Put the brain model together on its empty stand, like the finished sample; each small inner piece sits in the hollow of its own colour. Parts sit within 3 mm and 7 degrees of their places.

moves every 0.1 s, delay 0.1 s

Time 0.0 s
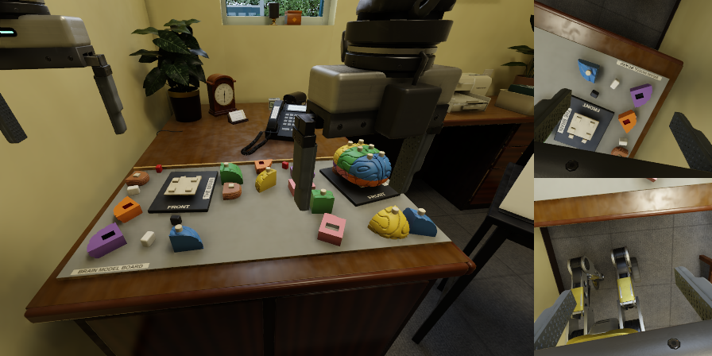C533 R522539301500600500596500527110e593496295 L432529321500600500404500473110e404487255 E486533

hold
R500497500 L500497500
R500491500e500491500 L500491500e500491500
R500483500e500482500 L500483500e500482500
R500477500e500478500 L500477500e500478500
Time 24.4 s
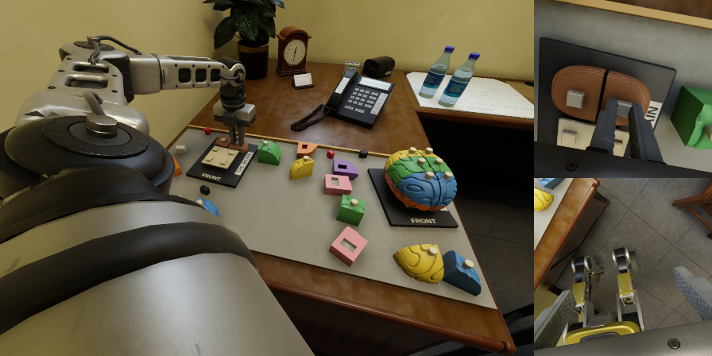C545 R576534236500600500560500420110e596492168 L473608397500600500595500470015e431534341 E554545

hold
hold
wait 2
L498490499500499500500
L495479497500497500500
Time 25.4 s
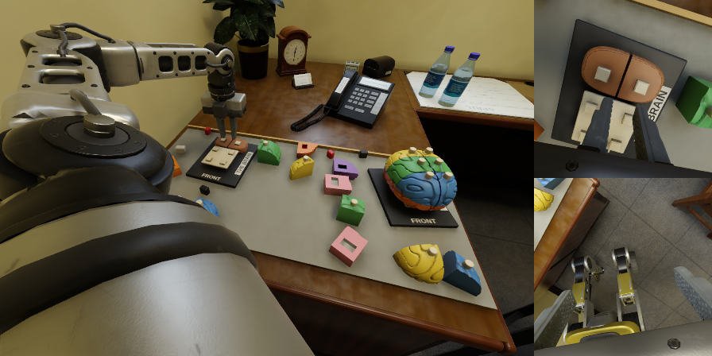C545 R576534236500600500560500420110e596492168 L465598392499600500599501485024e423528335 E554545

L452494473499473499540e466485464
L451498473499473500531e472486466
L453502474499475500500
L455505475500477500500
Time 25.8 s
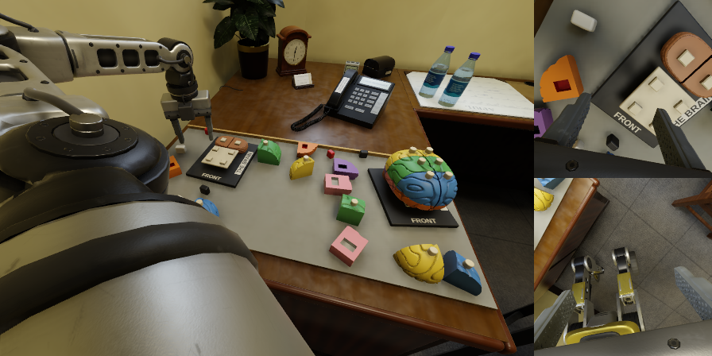C545 R576534236500600500560500420110e596492168 L444594380500600500597500525069e408522320 E554545

L463509480500480500500
L471511485499484500500
L482512490499491501500
L491511495500496501500
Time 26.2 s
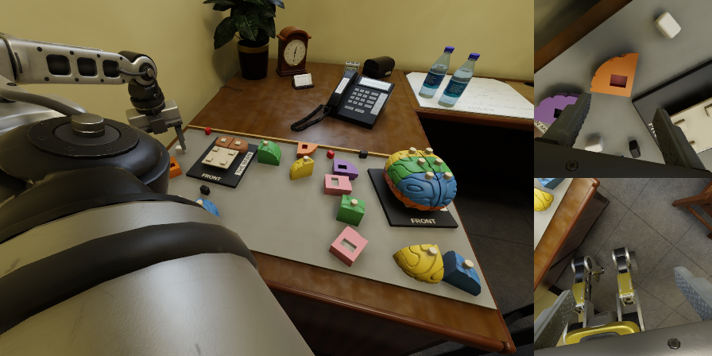C545 R576534236500600500560500420110e596492168 L428598371501600500585500553069e402517308 E554545

L497507498
hold
L500500500500500500500
hold
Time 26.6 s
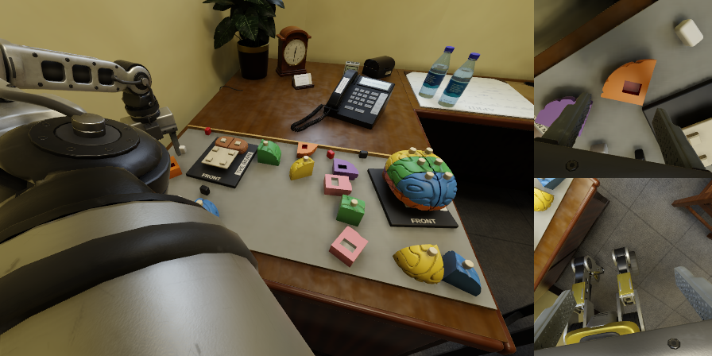C545 R576534236500600500560500420110e596492168 L425601369500600500583500556069e402517307 E554545

L500501500e499503499
L500509501e500506502
L500518501
L501522500
L500522500
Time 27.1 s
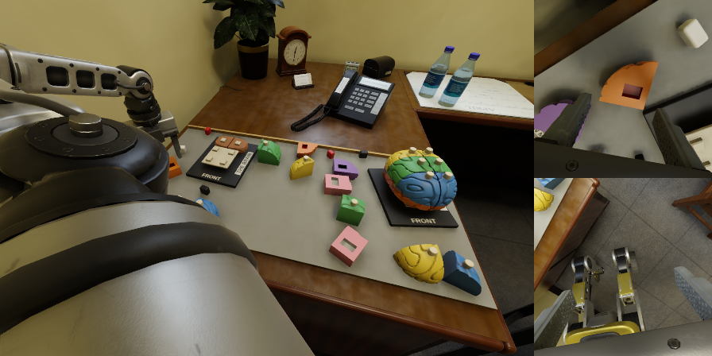C545 R576534236500600500560500420110e596492168 L425605369500600500583500556069e402518308 E554545

L499518500
L500513500
L500506500
L500502500
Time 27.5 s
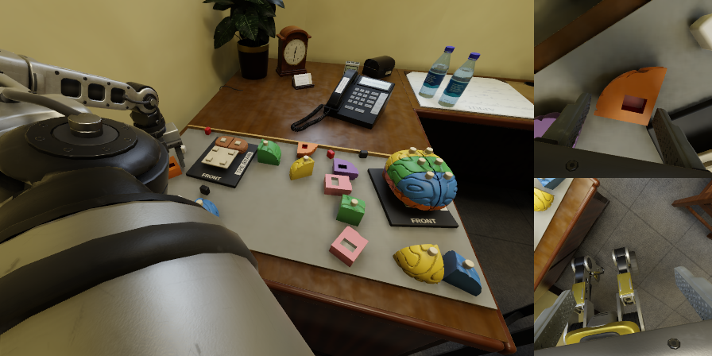C545 R576534236500600500560500420110e596492168 L425613369500600500583500556069e403520312 E554545

hold
L500500500500500500460
L501500500500500500460
L500500500500500500460
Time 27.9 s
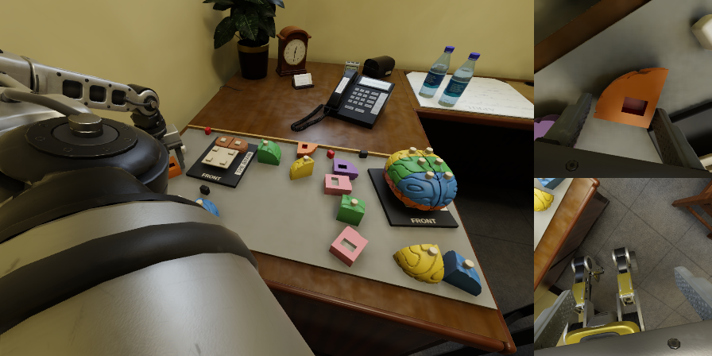C545 R576534236500600500560500420110e596492168 L425613369500600500583500556058e404520312 E554545

L500500500500500500490
L500500500500500500490
L500500500500500500490
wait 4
L501487500500499500500
L505474501500496500500e496496492
L519468502500487500500e498495495
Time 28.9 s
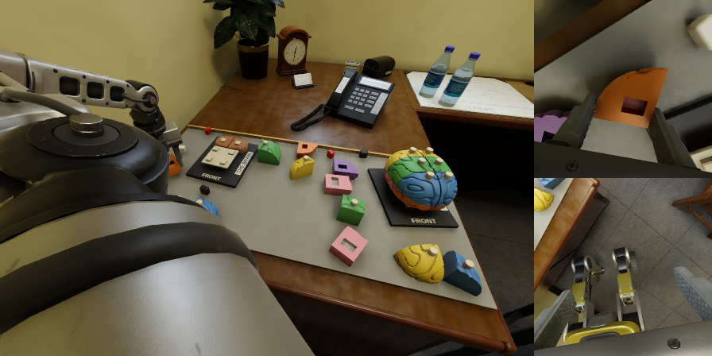C545 R576534236500600500560500420110e596492168 L426609369500600500582500557057e403519311 E554545

L535468504500478500500e504497506
L545476506499473500500e508500514
L548487506499470500500e512504521
L543497505500472500500
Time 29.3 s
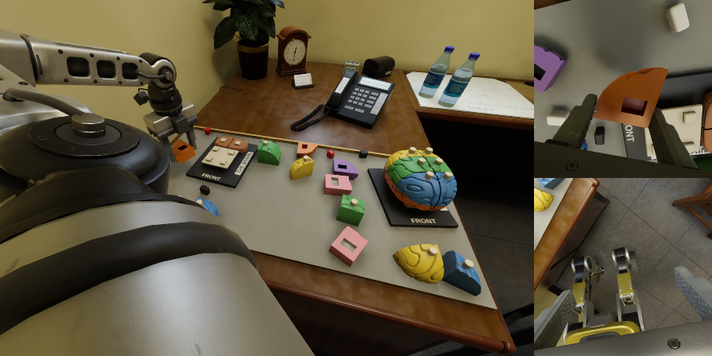C545 R576534236500600500560500420110e596492168 L442597372500600500558500581057e404518313 E554545

L536504505500477499500
L523509503500485499500
L512510502500492500500
L505506501
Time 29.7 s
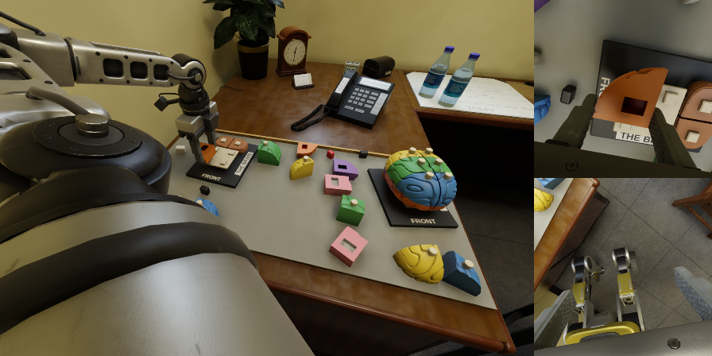C545 R576535236500600500560500420110e596492168 L455600373500600499532501595057e410521322 E554545

hold
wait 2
L500500499500499500500
L500501499
L500503500
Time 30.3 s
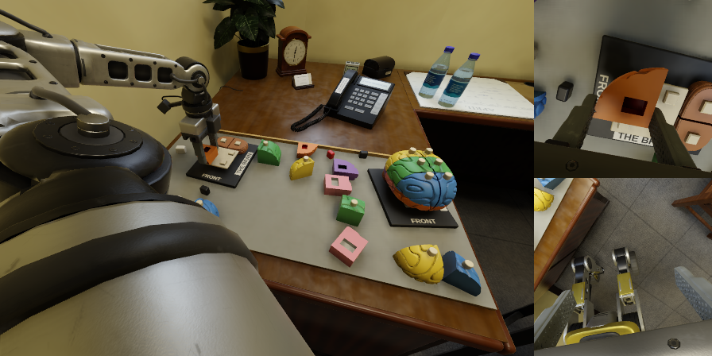C545 R576534236500600500560500420110e596492168 L456601374500600500530500595057e411522323 E554545

L500505500500501500500
L500505500
L500505500
L499506500
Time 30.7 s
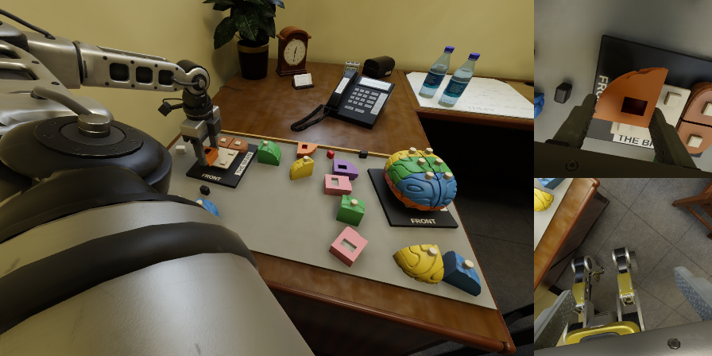C545 R576534236500600500560500420110e596492168 L456602374500600500530500595057e411522323 E554545

L499504499500500500500
L500501499
hold
hold
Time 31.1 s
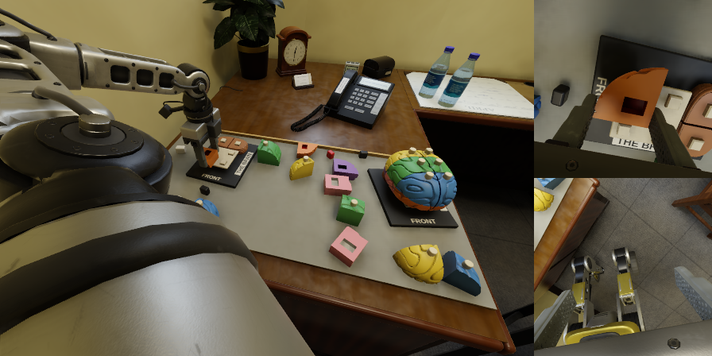C545 R576535236500600500560500420110e596492168 L456604374500600501530499595057e411522323 E554545

L500501499499500500510
L500501499499500500509
hold
hold
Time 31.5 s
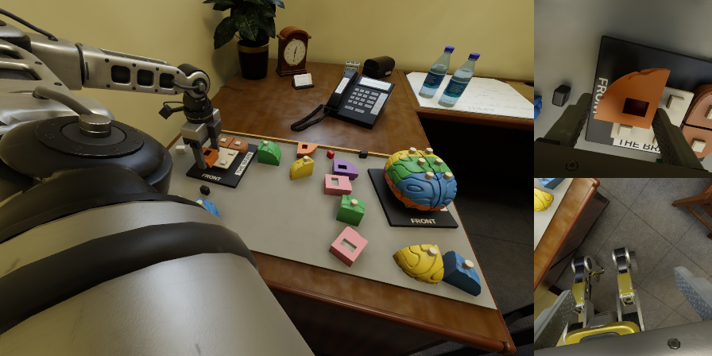C545 R576534236500600500560500420110e596492168 L456604373500600500530500595066e411522323 E554545

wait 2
L501489501
L505478502
L519474506500498500500
L536477511500497500500
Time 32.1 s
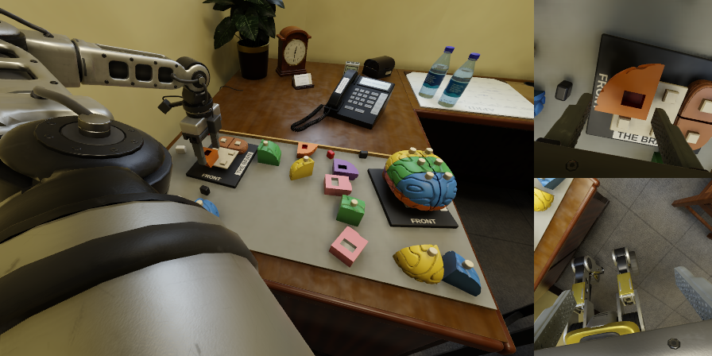C545 R576534236500600500560500420110e596492168 L457599374500600500530500595066e411521323 E554545

L549484515500497500500
L554490517500497500497
L556494518500497500500
L557497518500497500500
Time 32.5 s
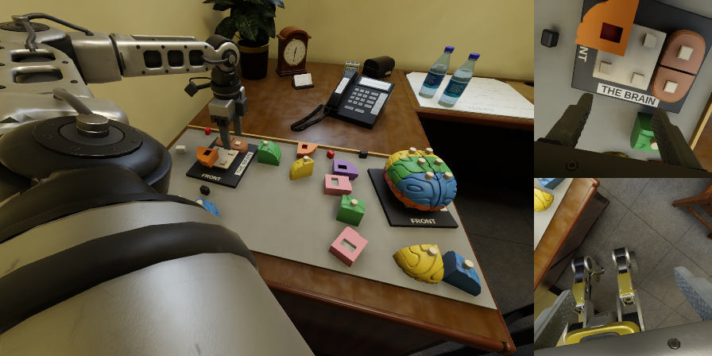C545 R576534236500600500560500420110e596492168 L476592380500600500526500597063e421527334 E554545

L557501518501497500500
L556504518501497500500e551514521
L555506517501497500500
L553509517501497500500
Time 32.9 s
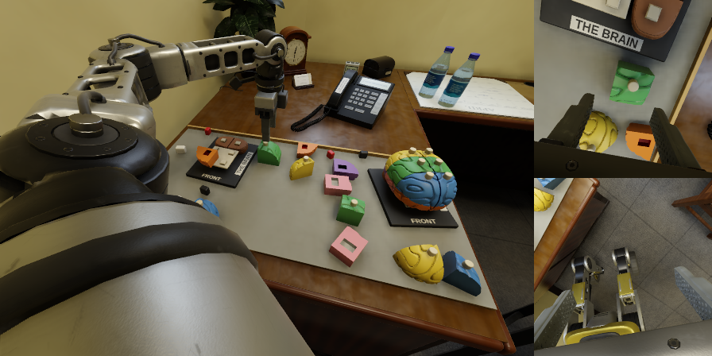C545 R576534236500600500560500420110e596492168 L501592389500600499521501598063e443536346 E554545

L545514514500497500500
L535517511
L521516507501499500500
L510514504
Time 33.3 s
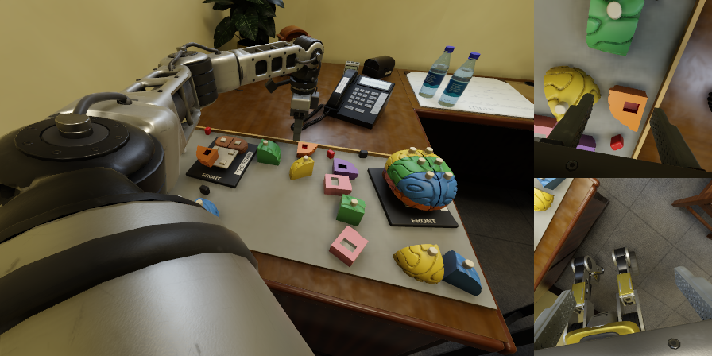C545 R576534236500600500560500420110e596492168 L521597395500600499517501598063e465540350 E554545

L503508503
L500503501
hold
hold
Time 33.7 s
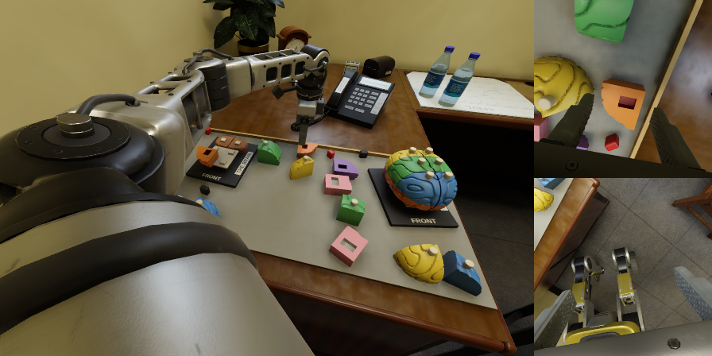C545 R576534236500600500560500420110e596492168 L523600396499600500517500599063e469541350 E554545

hold
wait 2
L500501500
L500510500
L500519500500499500500
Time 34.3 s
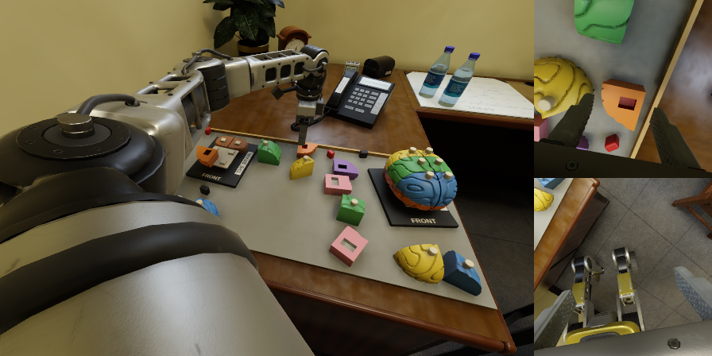C545 R576534236500600500560500420110e596492168 L523601396500600500517500599063e469541350 E554545

L500522500
L500521500
L500517500
L501513500
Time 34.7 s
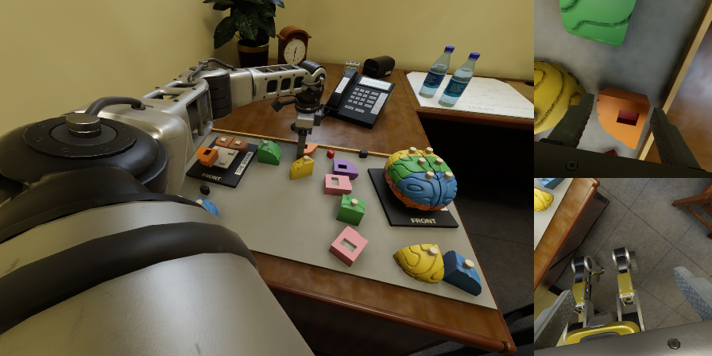C545 R576534236500600500560500420110e596492168 L523610396500600500516500599063e470545349 E554545

L500507500
hold
hold
hold
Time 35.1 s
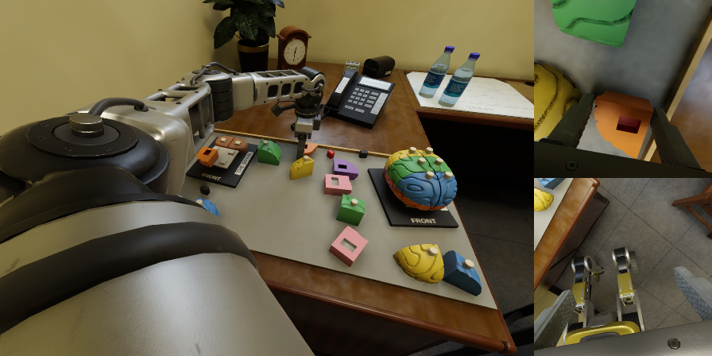C545 R576534236500600500560500420110e596492168 L523613396500600500516500599063e471546349 E554545

L500500500500500500460
L500500500500500500460
L500500500500500500460
L500500500500500500490
L500500500500500500490
L500500500500500500490
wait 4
L499486500
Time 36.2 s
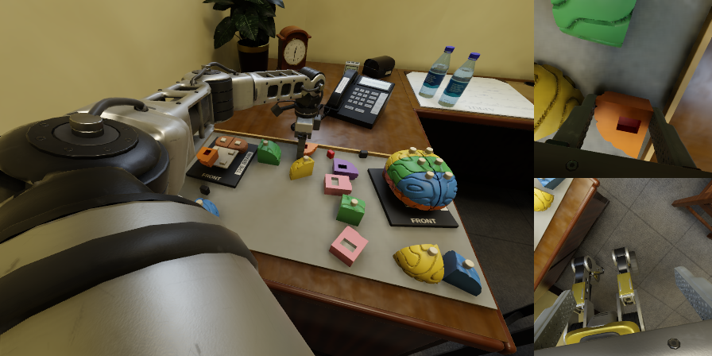C545 R576534236500600500560500420110e596492168 L523613396500600500516500599057e471546349 E554545

L494471498
L479462492500501499500
L462462485500503499500
L450470481500504500500
